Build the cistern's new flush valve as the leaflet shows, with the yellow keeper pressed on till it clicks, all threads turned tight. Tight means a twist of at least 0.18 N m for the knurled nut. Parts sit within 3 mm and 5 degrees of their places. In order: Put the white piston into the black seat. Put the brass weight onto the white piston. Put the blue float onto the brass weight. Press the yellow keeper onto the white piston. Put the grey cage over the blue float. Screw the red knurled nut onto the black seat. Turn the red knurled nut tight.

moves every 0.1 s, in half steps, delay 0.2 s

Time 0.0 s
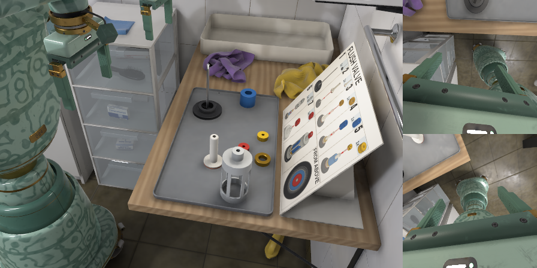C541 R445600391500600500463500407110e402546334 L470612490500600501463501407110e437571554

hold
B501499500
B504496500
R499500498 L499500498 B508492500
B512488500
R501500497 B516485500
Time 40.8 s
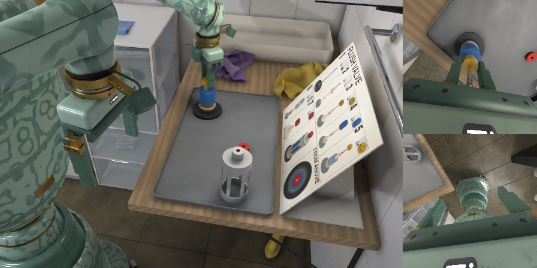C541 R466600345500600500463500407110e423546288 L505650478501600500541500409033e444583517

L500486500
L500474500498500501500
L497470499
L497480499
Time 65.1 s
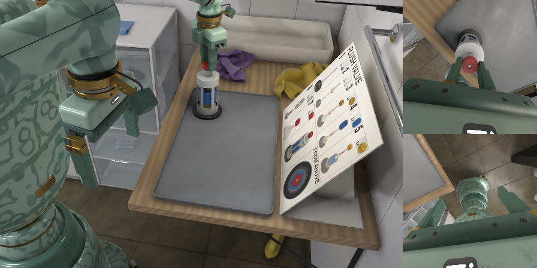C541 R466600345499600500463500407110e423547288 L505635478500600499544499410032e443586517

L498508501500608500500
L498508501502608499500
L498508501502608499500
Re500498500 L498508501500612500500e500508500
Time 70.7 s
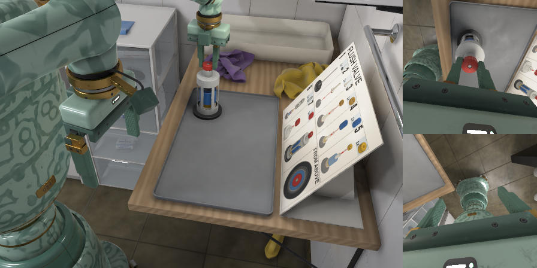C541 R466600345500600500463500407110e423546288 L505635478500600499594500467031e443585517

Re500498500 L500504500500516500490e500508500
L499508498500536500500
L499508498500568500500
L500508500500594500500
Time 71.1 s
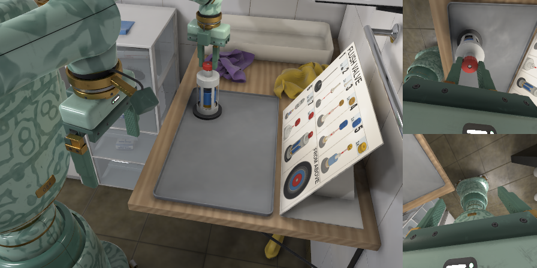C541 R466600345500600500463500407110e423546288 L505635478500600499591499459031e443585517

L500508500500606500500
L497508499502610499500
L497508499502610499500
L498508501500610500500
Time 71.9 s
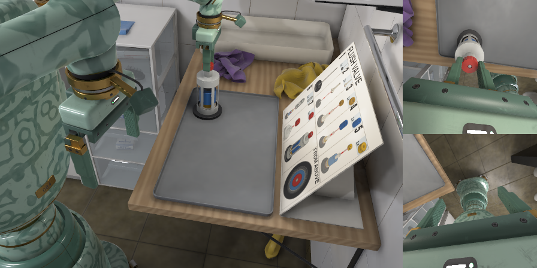C541 R466600345500600500463500407110e423546288 L505635478500600499465499406031e444586517

L498508501499610498500e498502504
L499508503499610498500e497502502
L499508503502610499500e498502501
L499510503502608499500e498502501
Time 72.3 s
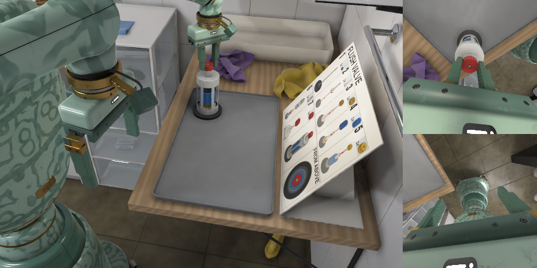C541 R466600345500600500463500407110e423547288 L505635478500600499412499452031e444586517

L499510503501610497500e498504501
Re500498500 L499510503501610497500e497506502
L501510502499608498500
L502510503499610498500
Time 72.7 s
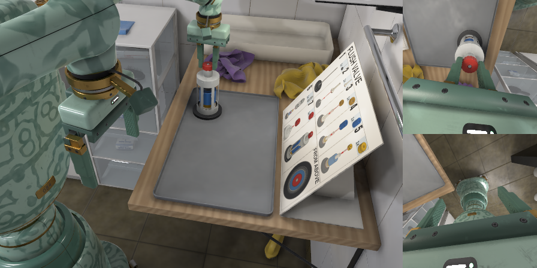C541 R466600345500600500463500407110e423547288 L505635478500600499408500540031e444587517

L501510502501610497500
L501510502501610497500
L501510502499610498500
L503510501499610498500
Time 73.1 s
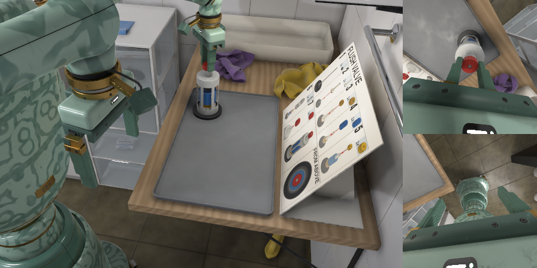C541 R466600345500600500463500407110e423546288 L505635478500600499465501594031e444587517

L503510501499610498500
Re500498500 L503510501499602498500e498510501
L502510499499564498500
hold
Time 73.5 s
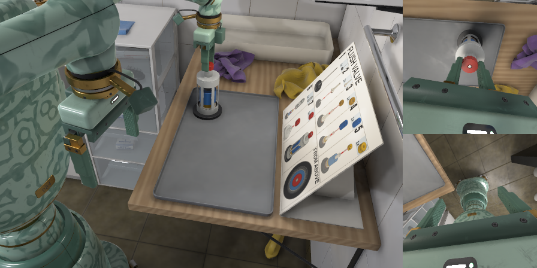C541 R466600345500600500463500407110e423546288 L505635478500600499544501590031e444587517

hold
hold
L502508499500502500513
L502506499500494500500
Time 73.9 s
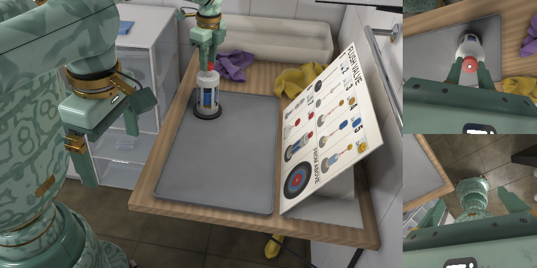C541 R466600345500600500463500407110e423546288 L505635478500600499560500580031e443588517

L500502500500454500500
L498496501500412500500
L498496501500394500500
L500500500500388500500
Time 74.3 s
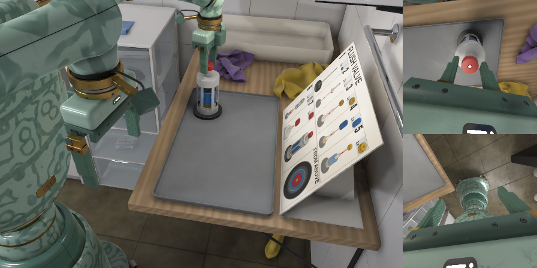C541 R466600345499600500463500407110e423546288 L505636478500600499540501592044e444588517

L500500500500388500500
L500498500500388500500
L500498500500390500500e499502498
L500500500500390500500
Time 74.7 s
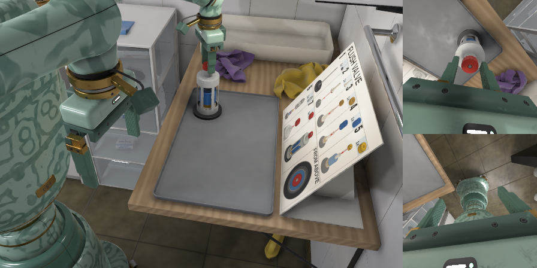C541 R466600345499600500463500407110e423546288 L505636478500600499459501591044e443587517

L500500500498388501500
L499498498498388501500
L497498499501390502500
L498500501501388502500
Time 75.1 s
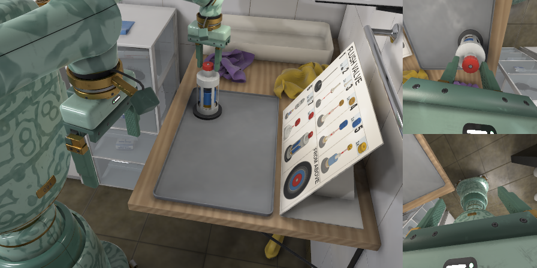C541 R466600345500600500463500407110e423546288 L505636478500600499405501531044e443587517

Re500498500 L500500500500388500500e500504500
L500498500500388500500
L500498500500390500500
L498500501498388501500
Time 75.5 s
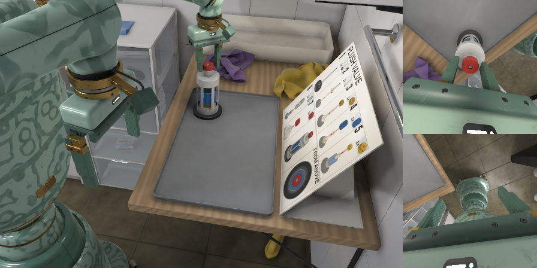C541 R466600345499600500463500407110e423546288 L505636478500600499413500450044e443587517

L500498500498388501500
L498498501501390502500
L499500498501388502500
L499500498500388500500e501502502
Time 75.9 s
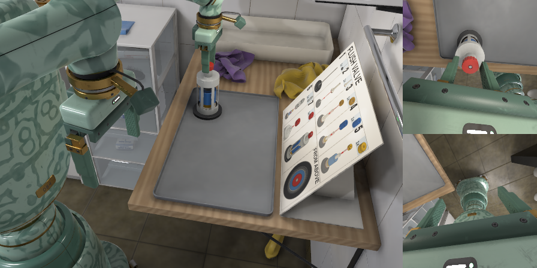C541 R466600345499600500463500407110e423546288 L505635478500600499469499405044e443586517

L500498500500390500500
L498498501500388500500
L498498501500388500500
L498498501500396500500
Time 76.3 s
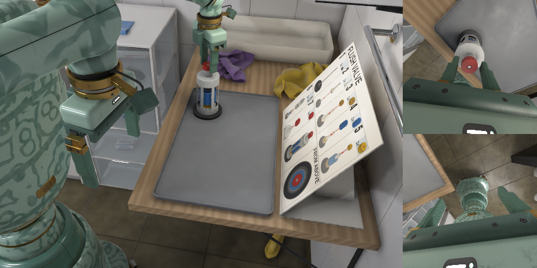C541 R466600345499600500463500407110e423546288 L505635478500600499558500419044e444586517

L500500500499434498500
hold
L499498498500496500500
L499498498500500500460
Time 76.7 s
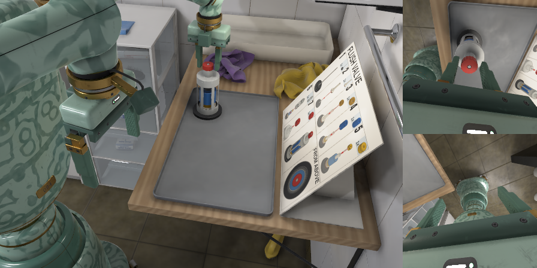C541 R466600345499600500463500407110e423546288 L505636478500600499594499466044e443585517

L500500500500502500460
L498500501500502500468
hold
L500500500500502500500
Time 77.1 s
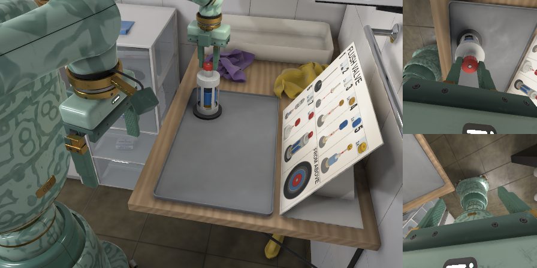C541 R466600345500600500463500407110e423546288 L505635478500600499594499466032e443585517

L500504500501516502500
Re500498500 L500508500501536502500e502508499
L498508501500566500500e500508500
L500508500500594500500e501504502
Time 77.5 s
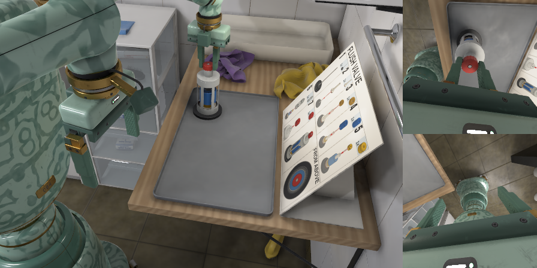C541 R466600345500600500463500407110e423546288 L505635478500600499591499459032e443585517

L500508500500608500500e500502500
L500508500500608500500e501502502
L500508500500608500500e501502502
L500508500500610500500e500502500
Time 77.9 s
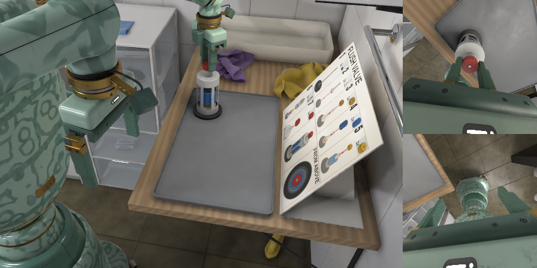C541 R466600345500600500463500407110e423546288 L505635478500600499544499410032e443586517

L500508500500610500500e500502500
L500508500499610498500e499502503
L500508500499608498500e498502501
L500508500501608497500e500502500
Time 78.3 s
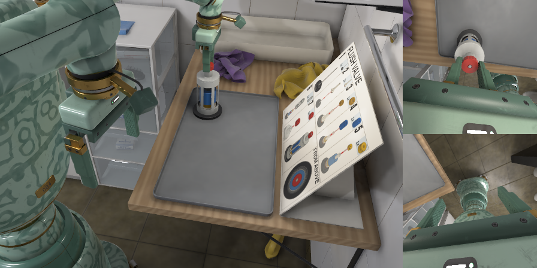C541 R466600345500600500463500407110e423546288 L505636478500600499465499406032e444586517

L500508500502610499500e500504500
L500508500500608500500e500504500
L500508500500608500500e500502500
L500508500499610498500e500502500
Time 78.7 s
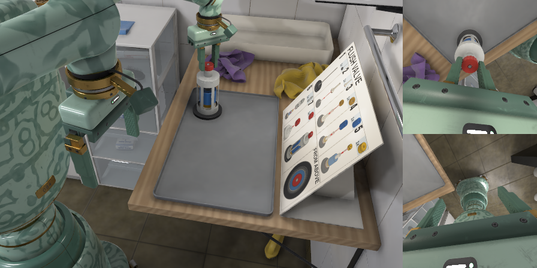C541 R466600345500600500463500407110e423546288 L505636478500600499408499461032e443587517

L500508500499610498500e498502501
L500508500501610497500e498504501
L502508499501610497500
L502508499499608498500
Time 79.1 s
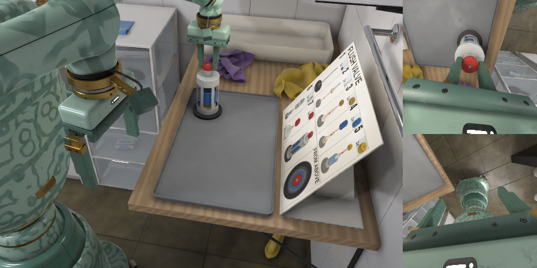C541 R466600345500600500463500407110e423547288 L505636478500600499405500530032e444587517

L502508499499610498500
L502508499499610498500
L502510499499610498500
L502510499499610498500
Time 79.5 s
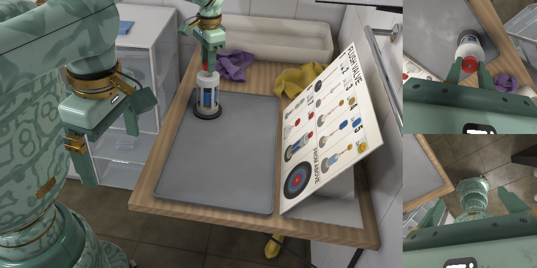C541 R466600345500600500463500407110e423547288 L505636478500600499465501594032e444587517

L502510499499610498500
Re502500499 L502510499500602500500e498508501
L502510499500564500500
hold
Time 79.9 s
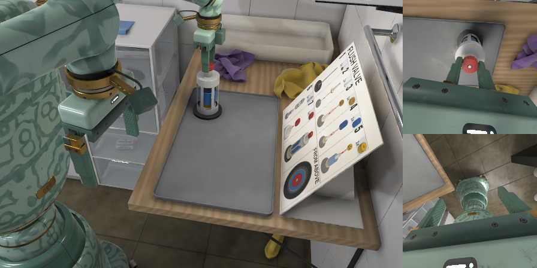C541 R466600345500600500463500407110e423547288 L505636478500600499544501590032e443587517

hold
hold
L500508500500500500512
L500506500500494500500
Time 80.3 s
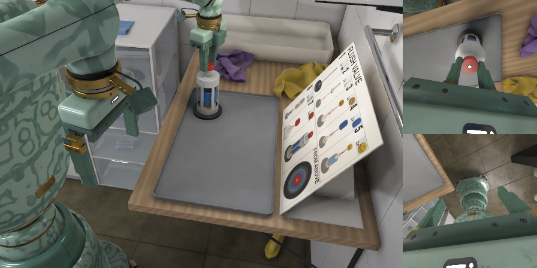C541 R466600345500600500463500407110e423547288 L505636478500600499560500580032e444588517

L502500499500458500500
L499496498500420500500
L497498499500402500500
L498498501500398500500
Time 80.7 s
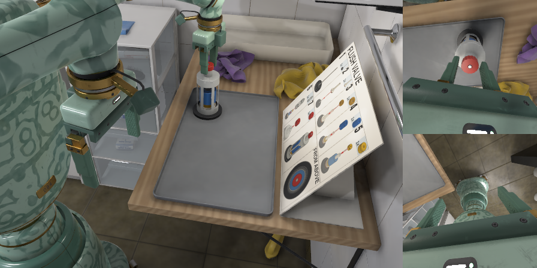C541 R466600345499600500463500407110e423547288 L506637478500600499549501587044e444588517

L500498500500396500500
L500498500500396500500
Re500498500 L500498500500398500500e500504500
L498500501498398501500
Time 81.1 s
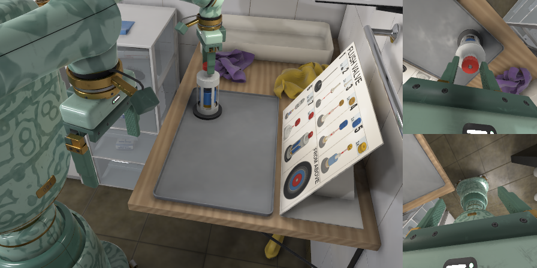C541 R466600345499600500463500407110e423547288 L505636478500600499466501594044e443587517

L500498500498396501500
L498500501501396502500
L499498498500398500500
L499498498500398500500
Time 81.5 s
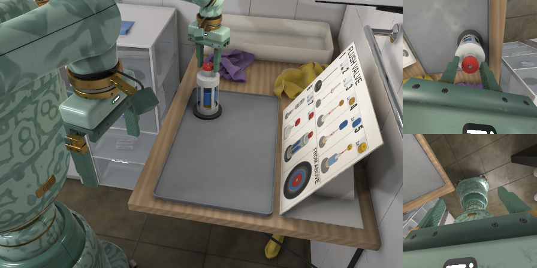C541 R466600345499600500463500407110e423546288 L505636478500600499410501544044e443587517

L498498501500398500500
L500500500501398502500
L500500500498396501500e503502501
L500498500498398501500
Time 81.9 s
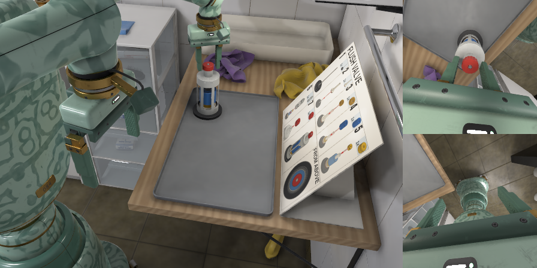C541 R466600345499600500463500407110e423546288 L505636478500600499402500478044e443586517

L498498501500398500500
L498498501500398500500
L497500499500398500500
Re500498500 L500500500498396501500e502504499
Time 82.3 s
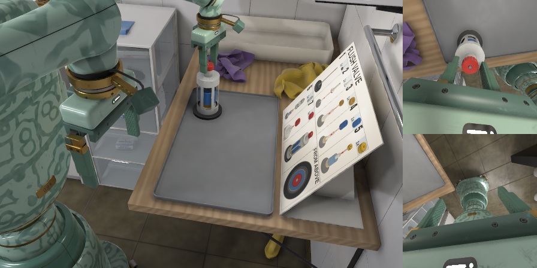C541 R466600345500600500463500407110e423547288 L505636478500600499454499411044e443586517

L500498500498396501500
L500498500500396500500
L497500499501398502500
L499498498498398501500
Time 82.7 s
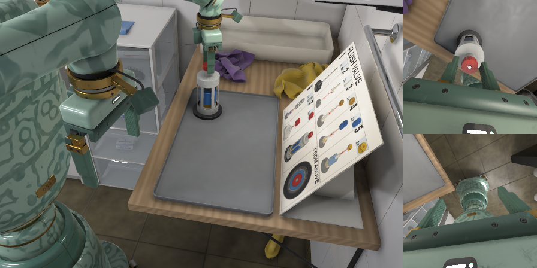C541 R466600345499600500463500407110e423546288 L505636478500600499529499404044e443586517

L500498500498396501500
L498498501500404500500
L500498500500438500500
hold
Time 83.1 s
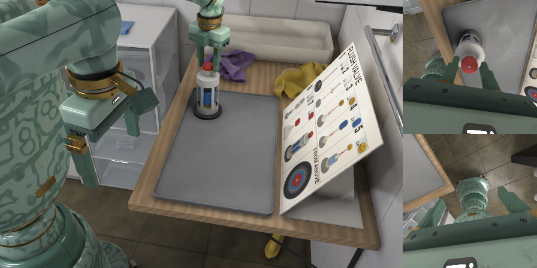C541 R466600345499600500463500407110e423546288 L505636478500600499587500451044e443585517

hold
L497500499500500500460
L497500499500500500460
L498500501500500500468
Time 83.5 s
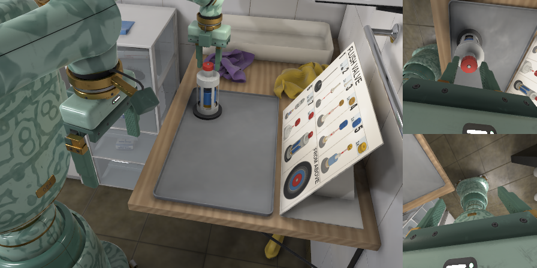C541 R466600345499600500463500407110e423546288 L505636478500600499595500467042e443585517

hold
L500500500500504500500
L500506500500518500500
L500512500500536500500
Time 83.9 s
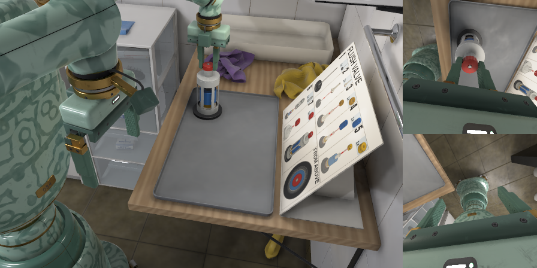C541 R466600345499600500463500407110e423546288 L505636478500600498595499467032e443585517

L500512500502566499500e503508501
L500512500503594501500e503508501
L500512500500608500500e503504501
L500512500500610500500e501502502
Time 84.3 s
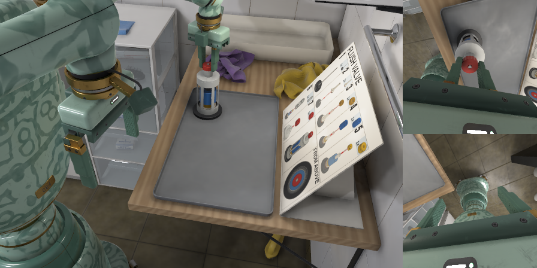C541 R466600345500600500463500407110e423547288 L505636478501600499576499435032e443585517

L500512500500608500500e501504502
L500512500500610500500e501504502
L500512500500610500500e501502502
L500512500500610500500e501502502
